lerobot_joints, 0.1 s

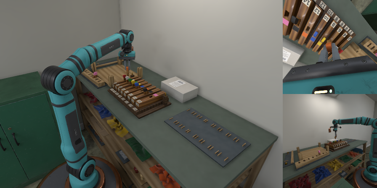R joints -27 -5 91 1 93 -28, 546 252 1093, 0 1 -100, -82 58 0, 13. Base. Camera -12 -847 1610, 45 73 -51, 85 -53 -1
{"j1.pos": -27.2, "j2.pos": -4.5, "j3.pos": 90.6, "j4.pos": 0.5, "j5.pos": 93.3, "j6.pos": -27.5, "grip.pos": 12, "forward.pos": 0.0, "left.pos": 0.0, "turn_left.pos": 0.0}

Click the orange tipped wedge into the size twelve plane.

{"j1.pos": -22.3, "j2.pos": -4.7, "j3.pos": 90.9, "j4.pos": 0.0, "j5.pos": 92.7, "j6.pos": -11.2, "grip.pos": 0, "forward.pos": 0.2, "left.pos": 0.1, "turn_left.pos": 0.0}
